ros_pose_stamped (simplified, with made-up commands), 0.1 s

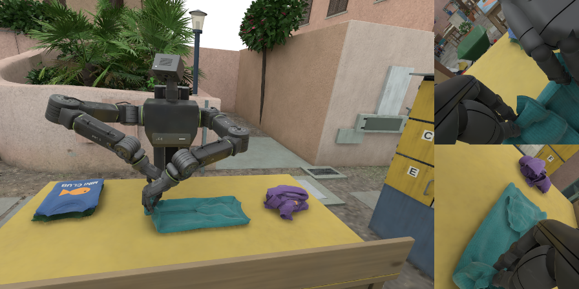R 451 -61 873, -1 -3 -100, 7 100 -4, 0, tips 13 31 104, 19 43 106, 3 40 106, -11 38 102, -23 40 92. L 566 -63 875, 0 -7 -100, -4 100 -7, 0, tips 14 -36 104, 18 -47 106, 3 -41 105, -11 -38 102, -23 -40 92. Base. Camera 1211 4 1329, -92 21 -32, 19 98 7
right_pose: {position: {x: 0.4514, y: -0.0609, z: 0.8735}, orientation: {x: -0.036, y: -0.999, z: 0.018, w: 0.003}}
right_gripper: {position: 0.0000}
right_thumb: {thumb_x: 0.0125, thumb_y: 0.0314, thumb_z: 0.1041}
right_index: {index_x: 0.0186, index_y: 0.0425, index_z: 0.1057}
right_middle: {middle_x: 0.0026, middle_y: 0.0396, middle_z: 0.1061}
right_ring: {ring_x: -0.0106, ring_y: 0.0385, ring_z: 0.1023}
right_little: {little_x: -0.0227, little_y: 0.0395, little_z: 0.0921}
left_pose: {position: {x: 0.5663, y: -0.0634, z: 0.8745}, orientation: {x: -0.022, y: 0.999, z: -0.033, w: 0.000}}
left_gripper: {position: 0.0000}
left_thumb: {thumb_x: 0.0143, thumb_y: -0.0362, thumb_z: 0.1042}
left_index: {index_x: 0.0182, index_y: -0.0471, index_z: 0.1065}
left_middle: {middle_x: 0.0029, middle_y: -0.0413, middle_z: 0.1048}
left_ring: {ring_x: -0.0109, ring_y: -0.0384, ring_z: 0.1022}
left_little: {little_x: -0.0228, little_y: -0.0396, little_z: 0.0922}
base: {forward: 0.0000, left: 0.0000, turn_left: 0.000}

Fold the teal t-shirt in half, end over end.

right_pose: {position: {x: 0.4516, y: -0.0517, z: 0.8791}, orientation: {x: -0.036, y: -0.999, z: 0.018, w: 0.004}}
right_gripper: {position: 0.0002}
right_thumb: {thumb_x: 0.0197, thumb_y: 0.0728, thumb_z: 0.0754}
right_index: {index_x: 0.0137, index_y: 0.0154, index_z: 0.0889}
right_middle: {middle_x: 0.0054, middle_y: 0.0256, middle_z: 0.0975}
right_ring: {ring_x: -0.0106, ring_y: 0.0391, ring_z: 0.1023}
right_little: {little_x: -0.0230, little_y: 0.0400, little_z: 0.0920}
left_pose: {position: {x: 0.5666, y: -0.0545, z: 0.8791}, orientation: {x: -0.021, y: 0.999, z: -0.034, w: 0.001}}
left_thumb: {thumb_x: 0.0199, thumb_y: -0.0769, thumb_z: 0.0739}
left_index: {index_x: 0.0153, index_y: -0.0189, index_z: 0.0913}
left_middle: {middle_x: 0.0041, middle_y: -0.0302, middle_z: 0.0973}
left_ring: {ring_x: -0.0109, ring_y: -0.0391, ring_z: 0.1020}
left_little: {little_x: -0.0227, little_y: -0.0396, little_z: 0.0922}
base: {forward: -0.0002, left: 0.0000, turn_left: 0.000}
